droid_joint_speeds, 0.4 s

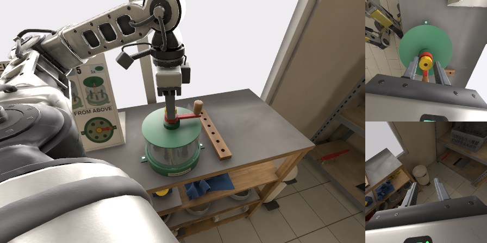R joints 17 55 24 113 -99 85 -12, 461 -376 239, 72 39 -57, 47 -88 -1, 42. L joints 82 80 -59 131 -76 108 -167, 298 310 185, 0 1 -100, 64 77 1, 40. Torso joints 326. Base. Head 46 42. Camera 98 60 426, 52 54 -67, 72 -69 0

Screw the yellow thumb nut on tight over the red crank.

[0.00, 0.00, 0.00, 0.00, 0.00, 0.00, 0.00, 0.62, -0.01, -0.01, 0.02, -0.01, 0.01, 0.01, 1.28, 0.64, 0.000, 0.000, 0.000, 0.000, 0.00, 0.00]
